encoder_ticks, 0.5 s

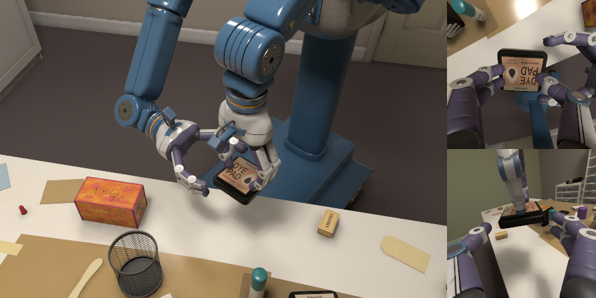R joints 103 -17 62 105 -82 -44, 618 154 144, 0 100 0, 99 0 -13, 94, tips 0 -56 146, 12 55 147, -12 55 147. L joints 138 -3 78 2 -58 91, 621 204 175, 1 1 -100, 0 -100 -1, 47, tips 0 31 145, 12 -34 147, -12 -34 147. Torso joints 616. Camera 985 462 684, -54 -44 -72, -65 76 1
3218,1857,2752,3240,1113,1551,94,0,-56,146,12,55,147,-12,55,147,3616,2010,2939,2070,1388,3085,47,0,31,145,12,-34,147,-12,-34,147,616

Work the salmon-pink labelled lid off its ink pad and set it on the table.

3218,1857,2752,3240,1113,1551,94,0,-56,146,12,55,147,-12,55,147,3614,1947,2926,2130,1376,3100,32,0,-2,131,12,-6,139,-12,-6,139,616
